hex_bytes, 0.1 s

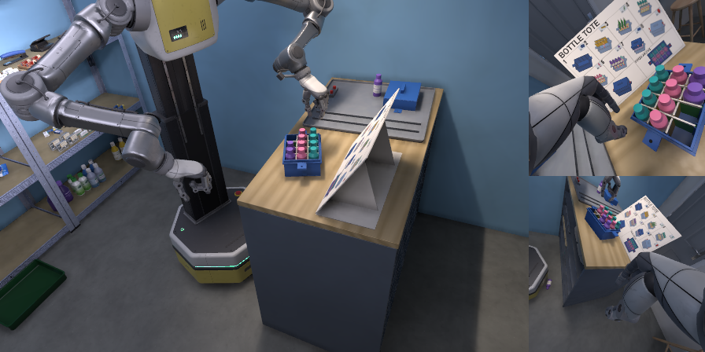R -278 720 846, 0 100 0, 93 0 37, 31, tips 13 18 134, 16 83 135, 7 47 80, -11 44 71. L 117 735 1271, -2 100 -2, -79 -1 61, 17, tips 15 -27 134, 17 -74 135, 7 -47 80, -10 -43 71. Base. Camera 1700, -7 62 78, 99 11 0

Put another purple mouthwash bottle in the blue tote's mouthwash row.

800800800800800800B368008008008008008008008008008008008006CC7E17FC7FF8027AAD60800800800800800800800800800800800800800800800
